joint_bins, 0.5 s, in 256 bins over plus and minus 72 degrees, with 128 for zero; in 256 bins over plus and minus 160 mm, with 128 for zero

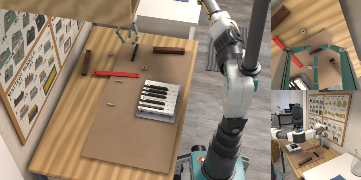R joints 127 76 -121 88 -84 87 -10, 518 -481 110, 4 -1 -100, -94 -34 -4, 44, tips 0 -27 200, 25 14 200, -26 15 200. Torso joints 285. Base. Camera 419 1043 1513, 3 -64 -77, -100 -3 -1

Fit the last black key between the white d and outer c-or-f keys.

124 128 131 128 128 129 82 36 128 130 128 125 126 128 132 126 128 128 128 128 128
